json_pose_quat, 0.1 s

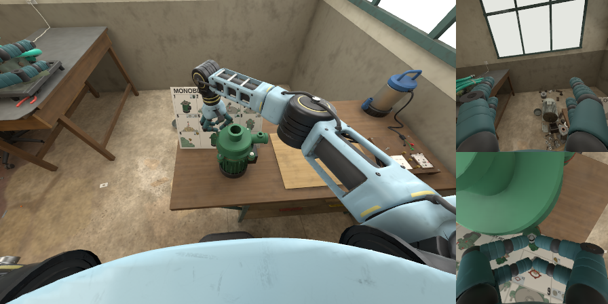R 541 6 195, -9 -9 -99, -33 94 -5, 6, tips 19 -11 109, 19 11 109, -19 8 109, -19 -7 109. L 477 426 527, 100 4 -7, 3 -99 -14, 112, tips 19 66 131, 19 -66 131, -19 -66 131, -19 66 131. Base. Camera 123 -3 675, 53 -4 -84, -8 -100 0
{"right": {"position": [0.541, 0.006, 0.195], "rotation": [0.051, 0.168, -0.984, 0.034], "gripper": 0.006, "thumb": [0.019, -0.011, 0.109], "index": [0.019, 0.011, 0.109], "middle": [-0.019, 0.008, 0.109], "ring": [-0.019, -0.007, 0.109]}, "left": {"position": [0.477, 0.426, 0.527], "rotation": [0.062, -0.731, 0.036, -0.679], "gripper": 0.112, "thumb": [0.019, 0.066, 0.131], "index": [0.019, -0.066, 0.131], "middle": [-0.019, -0.066, 0.131], "ring": [-0.019, 0.066, 0.131]}, "base": [0.000, 0.000, 0.000]}

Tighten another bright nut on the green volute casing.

{"right": {"position": [0.536, 0.014, 0.195], "rotation": [0.058, 0.410, -0.910, 0.022], "gripper": 0.010, "thumb": [0.019, -0.013, 0.110], "index": [0.019, 0.014, 0.109], "middle": [-0.019, 0.009, 0.108], "ring": [-0.019, -0.009, 0.108]}}
